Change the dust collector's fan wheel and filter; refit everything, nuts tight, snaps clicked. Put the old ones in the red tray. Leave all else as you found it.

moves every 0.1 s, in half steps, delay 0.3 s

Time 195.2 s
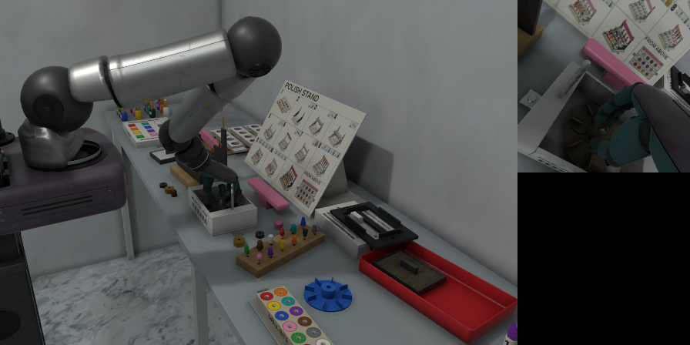C523 R477636521500600500590500543019t515530624i523563625m506564625r491540559l479540554e498527456

Rr499501499l500501499e453416585
Re444418589
Re438426590
Rr500501499l500501499e434432589
Re430440586
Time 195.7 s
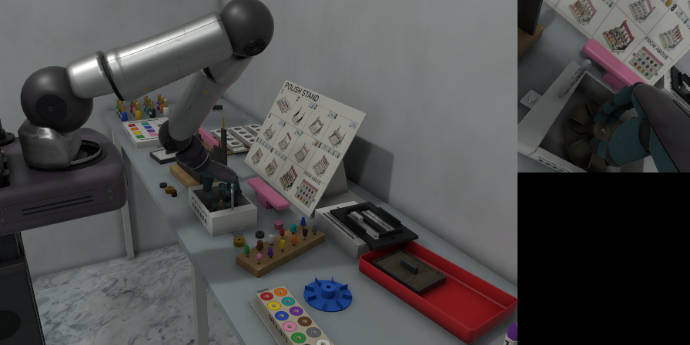C523 R477636521500600500590500543019t515530624i523563625m506564625r490541557l479541552e493518465

Re427448584
Re423456581
R500486498e422454567
R500466498e428444537
R500444498
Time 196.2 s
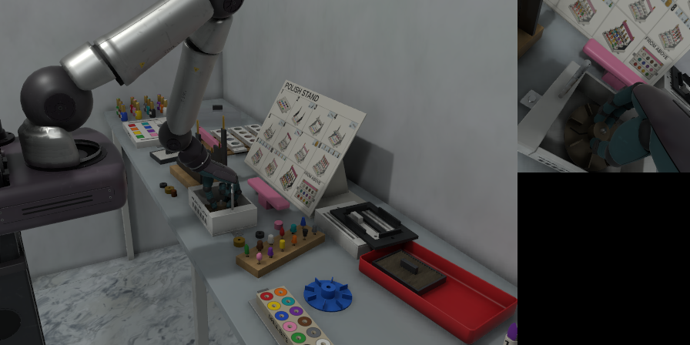C523 R477636521500600500590500543019t515530624i523563625m506564625r490542556l478542551e480504483

R499426496
R498416498
R498410498
R498410498
R498410498
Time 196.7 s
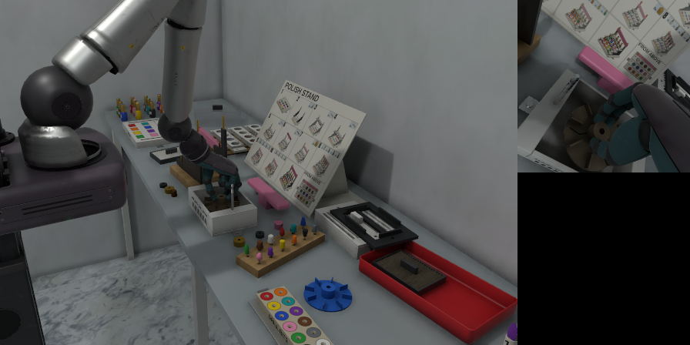C523 R477629521500600500590500543019t515530624i523563625m506564625r490542556l478542551e466493489

R505414493
R517416487
R539434469500502500500
R567456446500504500500
R592480426500506500500
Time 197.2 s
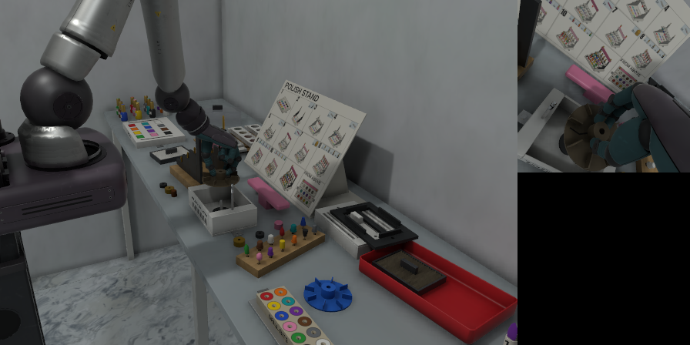C523 R477612521500600500590500543019t515530624i523563625m506564625r490542556l478542551e450476479

R606496416500506500500
R611504411500506500500
R611508411500506500500t501523492i498488496m500488495r500501500
R611510411t502526491i498487496m500487495
R611510411500506498500t502528489i498486495m500486494
